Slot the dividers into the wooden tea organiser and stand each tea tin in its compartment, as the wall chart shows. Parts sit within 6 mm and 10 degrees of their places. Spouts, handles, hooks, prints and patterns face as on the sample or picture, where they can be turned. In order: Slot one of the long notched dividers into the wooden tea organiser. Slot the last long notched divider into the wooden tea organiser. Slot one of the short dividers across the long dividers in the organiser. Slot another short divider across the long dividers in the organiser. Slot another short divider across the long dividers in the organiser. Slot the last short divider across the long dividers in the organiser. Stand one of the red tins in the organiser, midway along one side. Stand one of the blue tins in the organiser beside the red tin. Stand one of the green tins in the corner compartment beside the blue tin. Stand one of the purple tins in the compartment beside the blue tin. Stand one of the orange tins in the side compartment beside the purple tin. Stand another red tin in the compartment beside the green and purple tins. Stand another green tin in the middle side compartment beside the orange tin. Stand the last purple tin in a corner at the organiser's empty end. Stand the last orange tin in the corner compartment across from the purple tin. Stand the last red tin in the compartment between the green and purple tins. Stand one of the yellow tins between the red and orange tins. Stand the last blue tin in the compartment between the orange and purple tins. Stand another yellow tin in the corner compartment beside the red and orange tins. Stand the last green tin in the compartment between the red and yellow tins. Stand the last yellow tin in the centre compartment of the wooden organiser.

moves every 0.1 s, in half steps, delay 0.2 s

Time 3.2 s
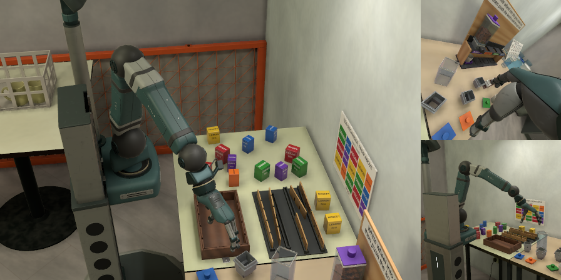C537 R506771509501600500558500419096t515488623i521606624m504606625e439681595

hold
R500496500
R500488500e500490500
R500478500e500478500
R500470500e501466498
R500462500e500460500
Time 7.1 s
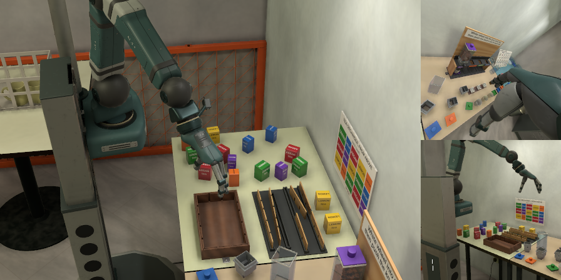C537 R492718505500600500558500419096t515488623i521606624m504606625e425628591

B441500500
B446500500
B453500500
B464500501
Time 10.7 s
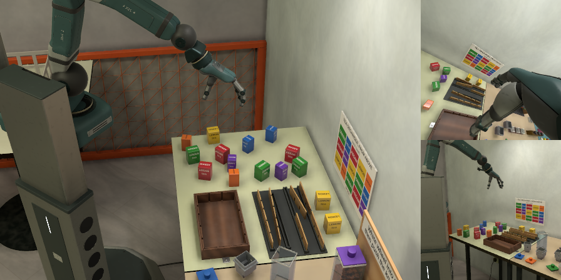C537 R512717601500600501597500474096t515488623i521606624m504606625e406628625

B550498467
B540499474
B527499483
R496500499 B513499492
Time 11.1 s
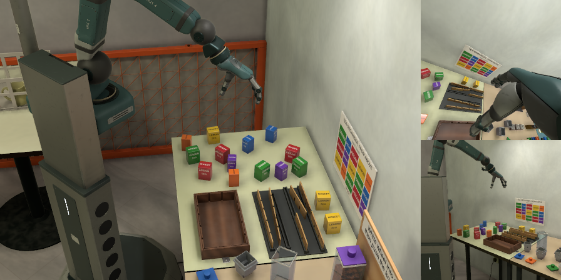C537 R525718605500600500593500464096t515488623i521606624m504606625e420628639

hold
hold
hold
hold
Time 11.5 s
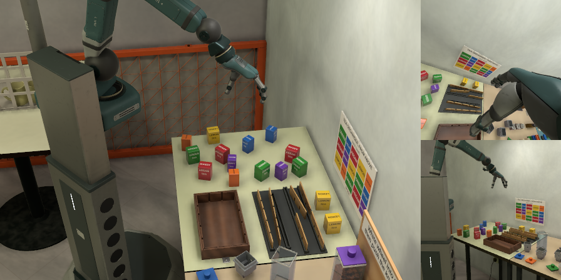C537 R526718606500600501593500463096t515488623i521606624m504606625e423628641

hold
hold
R502520494496496499500t500502501i500498501m500498500
R508544490491492496500t500512501i500488501m500488500
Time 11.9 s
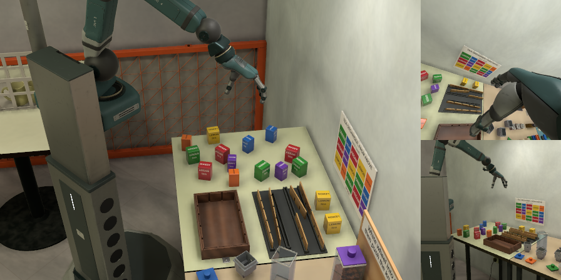C537 R526718606500600501593500463096t515488623i521606624m504606625e423628641

R516576482487488495500t500511501
R518602475481486493500t500513500i500488500m500488500
R522618472478484491500t500511500i500489500m500488500
R523620470476482490500t500513500i500488500m500488500
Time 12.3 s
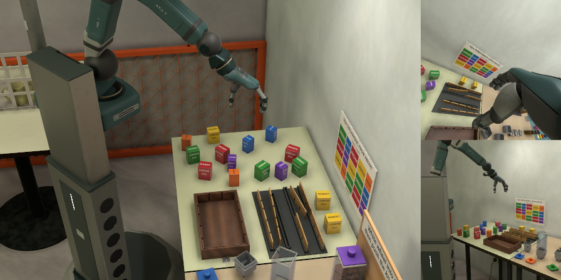C537 R529733602504600491596493471079t515500624i521593625m504594625e432631637

R522622472475482492500t500514500i500488500m500488500
R522622472475484492500t500512500i500489500m500488500
R523624470475484492500t500510500i500488500m500488500
R523624470473484492500t500509500i500488500m500488500
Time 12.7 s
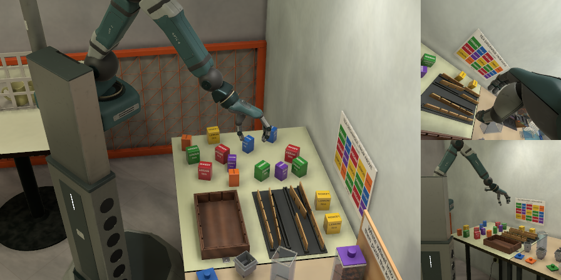C537 R534759595512596475598484486049t515515624i521578626m504580625e451641629

R521624469473486492500t500509500i500487500m500488500
R521624469472486493500t500510500i500494500m500489500
R523626470472486493500t500509500i500494500m500494500
R524624473472486493500t500504500m500496500
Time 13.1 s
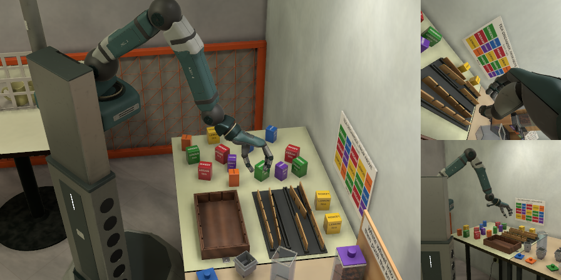C537 R539786588520589458598478501024t515526625i521564626m504565626e470662619

R520614476474488494500t500504500
R515600478476490495500t500506498i500495498m500497499
R510574487t500502500i500499500m500500499
R504550495494498498500
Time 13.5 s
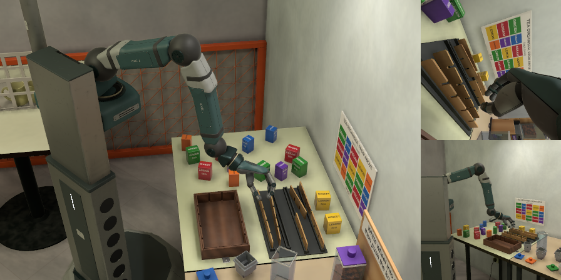C537 R544810581527578444596476513013t515532624i521561625m504561625e481688613

R502528501i500502501
R501514503i500501500m500500501
hold
R500500500
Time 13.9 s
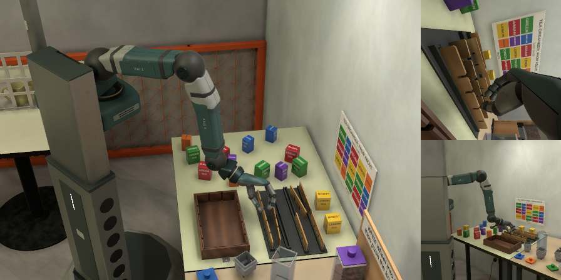C537 R544817581528577442596476515013t515533625i521561626m504561625e483696612

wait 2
R500514500
R499526497
R499528497
R500528500
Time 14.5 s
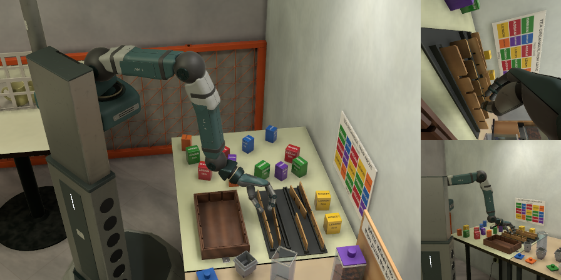C537 R544820581528577443596476515013t515533625i521561625m504561626e483699612

R500524500
R499520502
R500510500
hold
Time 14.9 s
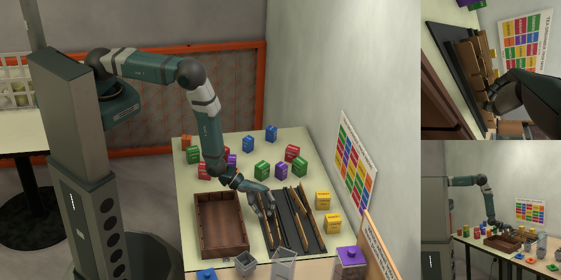C537 R544825580528577442596476515013t515533625i521561625m504561626e484704612

R500500500
Rt500506500i500495500m500494500
hold
Rt500506500i500494500m500494500
Rt500505500i500494500m500494500
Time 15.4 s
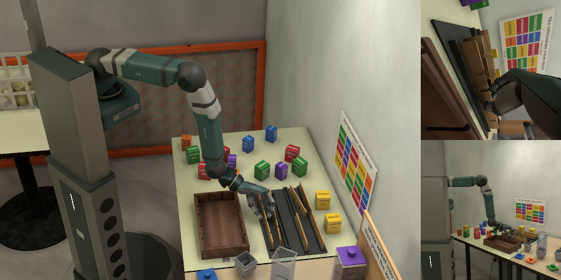C537 R544826580528577442596476515009t515535625i521559626m504558626e484704612

Rt500501500i500494500m500499500
Rt500504498i500498499m500498498
Rt501510496i499496497m500497497
Rt502515494i499494496m500495497
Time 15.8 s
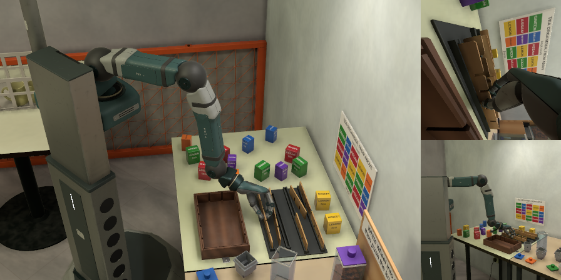C537 R544826581528577442596476515002t515537625i521553626m504555627e484704612

hold
hold
R500486500
R502472501
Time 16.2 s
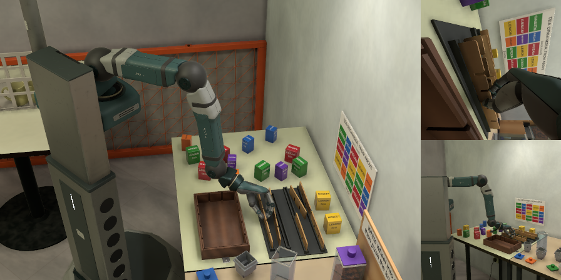C537 R544826580528577442596476515000t515539624i521553625m504555625e484704612

R500456500
R496446499
R478434496500500506500
R455432495499500514500t501512496
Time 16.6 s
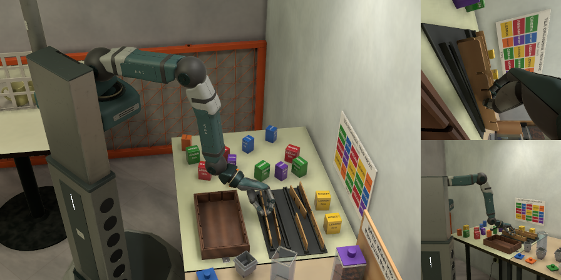C537 R544819581528577442596476515000t515540624i521554625m504554625e483696612

R419454492495498524500
R391482487494498532500
R388496484496498533500
R401504484497498529500
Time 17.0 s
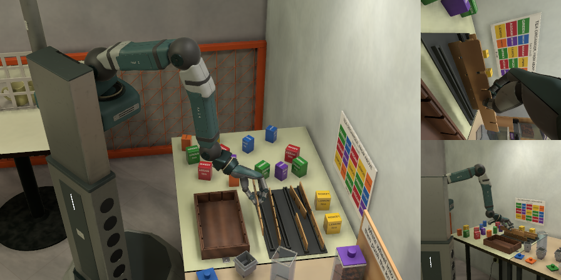C537 R531808580519578440598489516000t515540624i521554625m504554625e477679610

R433518489498500521500
R468528494
R489524496
R497512497
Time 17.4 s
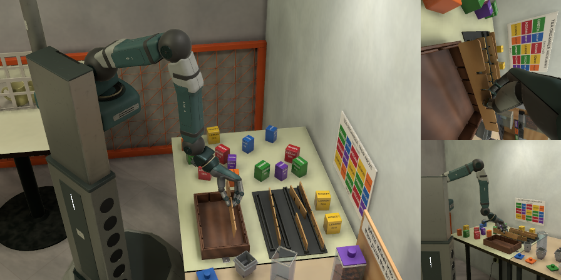C537 R513810577505579439598506517000t515540624i521554625m504554625e474677607

R498506499501500503500
hold
R502500501500500500500
hold
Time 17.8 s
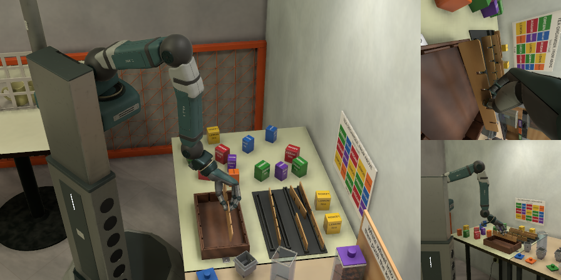C537 R512813577504579439598508517000t515540624i521554625m504554625e474679606

R500500500
R503506499499498504500t500512496
R505512498499494508500
R505516498499494508500
